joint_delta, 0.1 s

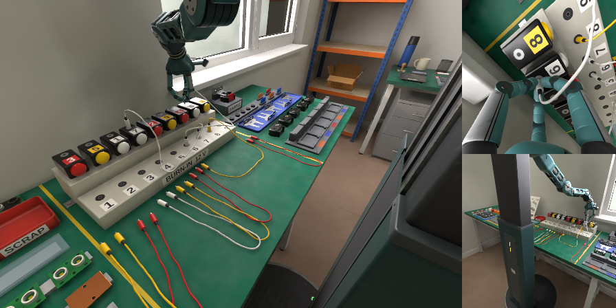R joints 18 41 41 -33 -57 -122, 592 -216 150, 0 0 -100, -44 90 0, 7, tips 0 -11 152, 11 6 152, -11 6 151. Torso joints 830. Base. Camera -12 304 442, 48 -66 -58, -80 -60 2

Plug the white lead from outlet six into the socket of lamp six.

R499505486497507507493t500514492i480488487m517490488 B500500500
